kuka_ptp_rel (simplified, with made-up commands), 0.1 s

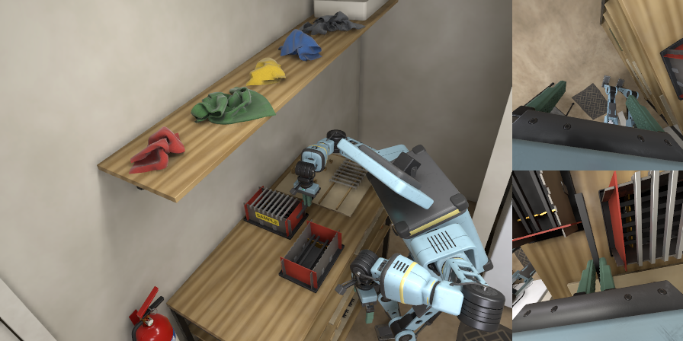R joints 109 67 -77 121 -88 97 5, 419 -320 974, -1 0 -100, 75 -66 -1, 9. L joints 8 122 32 127 121 -81 48, 365 318 1085, 0 0 -100, 0 -100 0, 110. Torso joints 420. Base. Camera 643 1025 2275, 0 -79 -62, -98 11 -14

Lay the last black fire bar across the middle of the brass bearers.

R: PTP_REL {A1 0.00, A2 -4.16, A3 0.01, A4 -0.61, A5 -0.32, A6 0.40, A7 3.48}
R: GRIP(0.3)
